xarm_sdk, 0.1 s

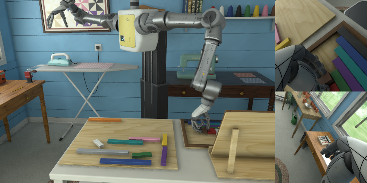R 496 -329 548, 0 0 -100, 100 0 0, 104, tips 9 -10 133, 25 112 135, 7 113 135, -11 113 131. L 67 688 31, -29 24 -93, -72 59 38, 21, tips 15 -31 134, 26 -68 135, 6 -68 135, -11 -44 65. Base. Camera 948 1423 604, -51 -80 -31, -84 54 -2
right.set_servo_cartesian([495.6, -328.7, 547.8, 180.0, 0.2, 89.9])
right.set_gripper_position(850)
right.move_thumb(8.8, -10.0, 133.1)
right.move_index(24.9, 112.3, 134.9)
right.move_middle(6.5, 112.7, 135.3)
right.move_ring(-11.4, 113.1, 131.3)
left.set_servo_cartesian([66.6, 687.8, 30.6, 157.9, 0.0, -129.3])
left.set_gripper_position(174)
left.move_thumb(15.3, -30.6, 134.2)
left.move_index(25.6, -68.2, 135.4)
left.move_middle(6.2, -67.7, 135.1)
left.move_ring(-10.8, -44.1, 65.2)
base.move(0.0, 0.0, 0.0)

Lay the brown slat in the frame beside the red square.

right.set_servo_cartesian([495.6, -328.8, 547.8, 180.0, 0.2, 89.9])
left.set_servo_cartesian([65.4, 689.0, 32.9, 158.0, 0.0, -129.3])
left.set_gripper_position(196)
left.move_thumb(15.3, -28.6, 134.1)
left.move_index(25.6, -70.2, 135.4)
left.move_middle(6.2, -69.7, 135.2)
left.move_ring(-10.8, -44.1, 65.5)
base.move(-0.1, 0.2, 0.0)
